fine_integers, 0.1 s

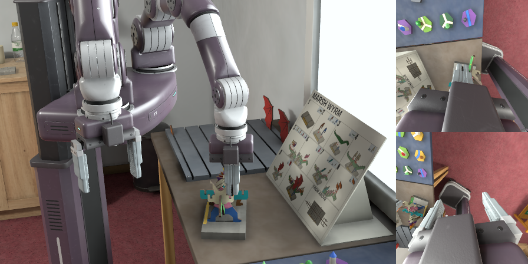R 166 -440 288, 0 0 -100, -71 -71 0, 94. L 355 -205 163, 0 1 -100, -99 -13 0, 4. Base. Camera 553 -1306 719, -23 91 -35, 97 23 -4
16580,-44024,28767,-29035,11978,-27,9400,35456,-20514,16349,-23565,20670,64,382,0,0,0

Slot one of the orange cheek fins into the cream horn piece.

16586,-44024,28763,-29046,11983,-46,9400,34968,-20566,16306,-23563,20675,66,0,-17,-10,-1
